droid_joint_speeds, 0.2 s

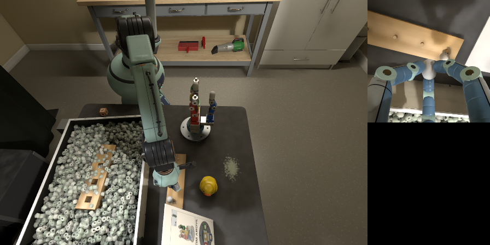R joints 44 55 64 7 55 30, 450 -451 104, 1 -1 -100, 22 -97 1, 17, tips 0 -15 146, 14 8 146, -16 9 146. Torso joints 273. Base. Camera 639 -603 802, -34 49 -81, 86 51 -5

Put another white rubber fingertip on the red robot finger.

[-0.15, -0.57, 0.57, -0.09, -0.01, 0.46, 0.99, 0.000, 0.000, 0.000, 0.000, 0.000, 0.000, 0.000, 0.000, 0.000, 0.000, 0.000, 0.000, 0.00]
